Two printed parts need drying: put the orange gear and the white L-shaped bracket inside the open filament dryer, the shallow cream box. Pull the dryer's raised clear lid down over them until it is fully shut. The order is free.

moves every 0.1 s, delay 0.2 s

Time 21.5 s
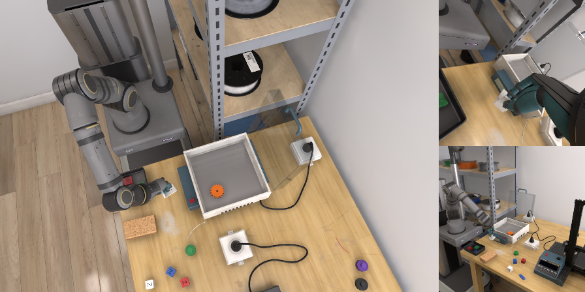C565 R450735321499600501580500559000t513534604i517547605m504547605e407654370

R547483524500501500500
R551503526
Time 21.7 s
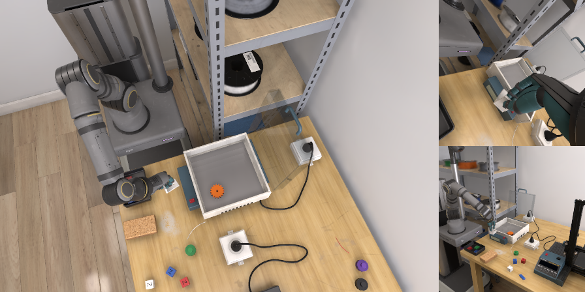C565 R454728323499600500581501559000t513534604i517547605m504547605e408653372

R551519526
R547531524501501499500
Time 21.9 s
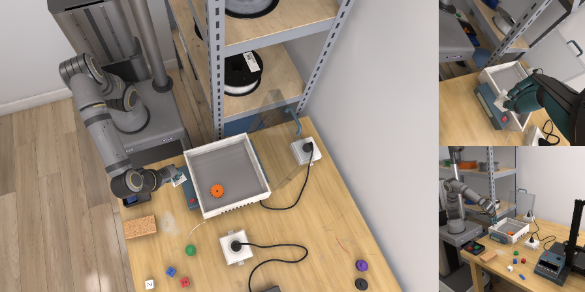C565 R462724327499600500581501559000t513534604i517547605m504547605e410652375

R543539521
R536541518500501499500
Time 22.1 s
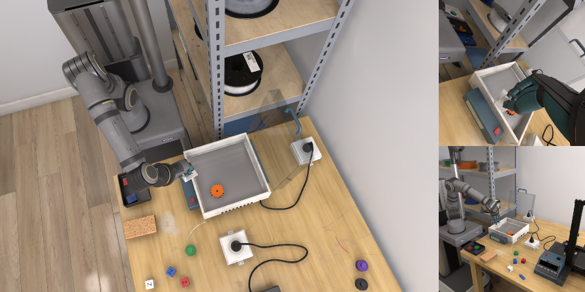C565 R473728333499600501581501558000t513534604i517547605m504547605e413652374

R529539514
R520533510
